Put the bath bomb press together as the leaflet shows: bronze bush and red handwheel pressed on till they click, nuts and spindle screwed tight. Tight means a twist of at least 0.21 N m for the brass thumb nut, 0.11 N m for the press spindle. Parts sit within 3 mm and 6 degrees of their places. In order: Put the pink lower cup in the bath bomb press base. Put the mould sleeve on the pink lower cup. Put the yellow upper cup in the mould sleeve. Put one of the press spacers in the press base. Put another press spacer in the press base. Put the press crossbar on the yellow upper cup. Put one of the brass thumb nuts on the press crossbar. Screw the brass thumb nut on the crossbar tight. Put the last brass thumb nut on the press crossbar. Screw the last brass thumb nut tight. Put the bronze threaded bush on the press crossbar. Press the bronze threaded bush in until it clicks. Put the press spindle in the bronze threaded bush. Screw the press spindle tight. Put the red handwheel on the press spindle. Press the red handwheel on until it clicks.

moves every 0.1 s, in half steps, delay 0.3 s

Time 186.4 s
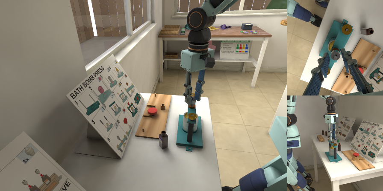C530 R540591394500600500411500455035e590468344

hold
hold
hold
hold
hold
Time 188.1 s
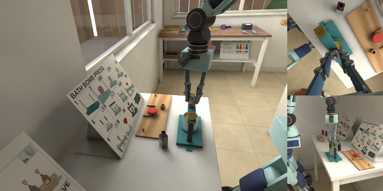C530 R540591394500600501420499560025e588468343

R500514500498608500500
R500514500500608500500
R500514500500608500500
R500514500498608500500
R500514500498606500500
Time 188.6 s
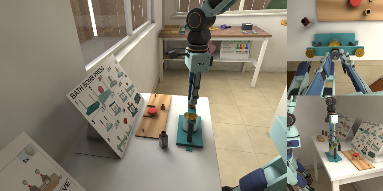C530 R540591394499600501508499600025e586468341

R500514500500608500500e481504488
R500512500500606500500
R500512500498608500500
R502512500498608500500
R500512500500608500500
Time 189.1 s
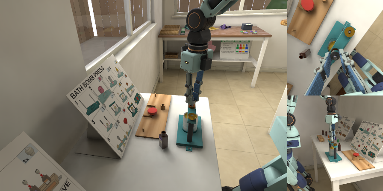C530 R540592394500600501588500547025e584469339

R500512500500608500500
R500512500500608500500
R500512500500608500500
R500512500500606500500e472510478
R500512500500608500500e469512475
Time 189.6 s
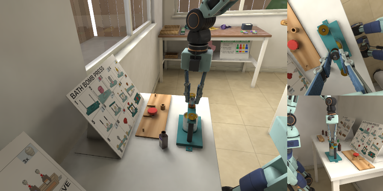C530 R540592394500600500587500451025e581469336

R500512500500606500500e467512475
R500514500500610500500
R500514500500608500500
R500514500500608500500
R500512500500598500500
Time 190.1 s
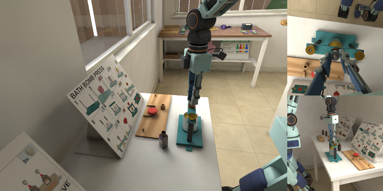C530 R540592394500600500506500400025e575471331

R500512500500560500500
R500512500500524500500
hold
hold
R500512500500500500510
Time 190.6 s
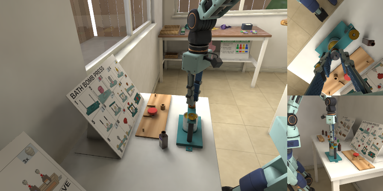C530 R540592394499600501429500430025e567475324

hold
hold
hold
R502500500500494500500
R500500500500456500500
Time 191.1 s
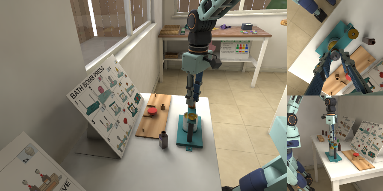C530 R540593394499600501427500432031e566476324

R500500500500416500500
R500498500500400500500
R500498500500398500500
R498498500500396500500
R500498500502396500500
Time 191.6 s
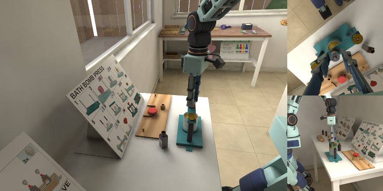C530 R540594394499600500453500412035e569474327

R500500500502396500500
R500500500500396500500
R500500502500396500500
R500498500500396500500
R500498500500396500500
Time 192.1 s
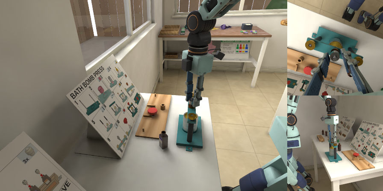C530 R540593394500600501547501412035e578470334

R498500500500396500500
R500500500500398500500
R500500500500396500500
R500500500500398500500
R498498500500396500500
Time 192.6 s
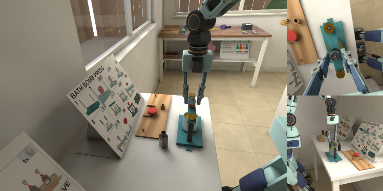C530 R540593394499600501600501491035e582469338

R500498500502394500500
R500500500502396500500
R500500498500396500500
R500500500500396498500
R500498500500396500500
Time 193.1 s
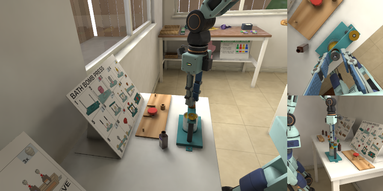C530 R540593394499600501563500578035e585468341

R500498500500396500500
R500500500500394500500
R500500500500396500500
R500498500502396500500
R500498500502396500500
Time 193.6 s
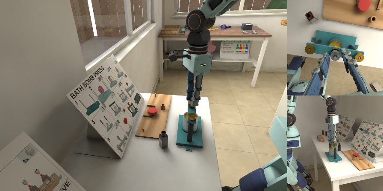C530 R540592394500600500470500595035e587468342

R500500498500398500500
R500500500500398500500
R502498500500394500500
R502500500500402500500
R500500500500440500500
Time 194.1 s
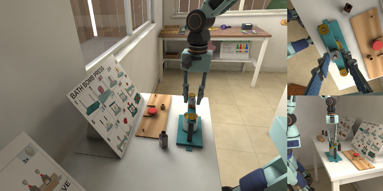C530 R540592394500600501404500528035e588468344

hold
R500500500500498500500
hold
R500500500500500500465
hold
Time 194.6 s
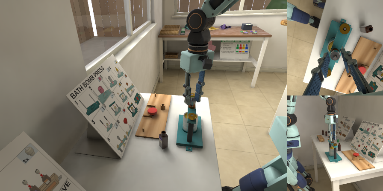C530 R540592394500600501408500461035e589468345

hold
hold
hold
hold
R500502500
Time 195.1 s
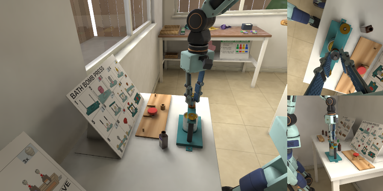C530 R540592394500600501408500461025e589468345

R500506500
R500512500500508500500
R500514500500544500500
R500514498500584500500e484504494
R500514500500604500500
R500514500500606500500
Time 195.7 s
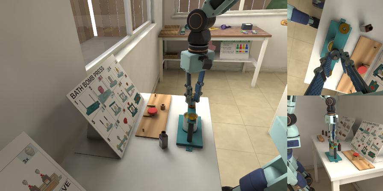C530 R540592394499600501405500468025e589468345

R500514500498608500500
R498514500498608500500
R500514500500608500500
R500514500500606500500
R500514500498606500500
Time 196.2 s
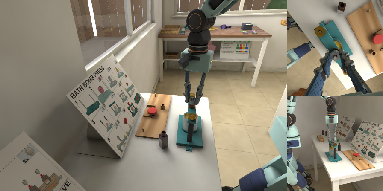C530 R540592394500600501419499559025e587468343

R500514500498606500500
R500514500500606500500
R500514500500608500500
R500514500498608500500
R500514500498606500500
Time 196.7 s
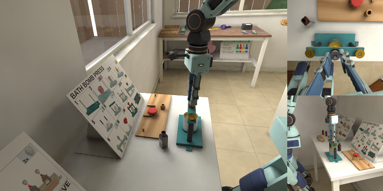C530 R540592394500600501505499600025e586468342

R500514500498608500500
R500514500500608500500e478506487
R500514500500608500500
R502514500500606500500
R502514500498608500500
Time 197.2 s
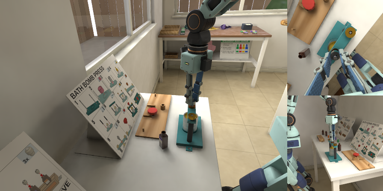C530 R540592394500600501587500549025e583469340

R502514500498608500500
R502514500500606500500
R502514500500606500500
R502514500500606500500
R501514498500608500500e467512473
